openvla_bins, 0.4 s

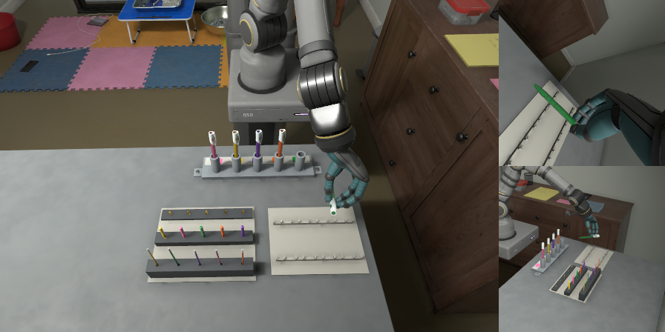R 160 62 574, -29 82 49, 94 35 -4, 6, tips 13 30 104, 20 48 106, 5 49 105. Base. Camera 602, -2 -62 -79

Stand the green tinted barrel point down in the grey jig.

121 95 124 93 124 163 0 128 128 128 128 128 128 128 128 128 128 128 128
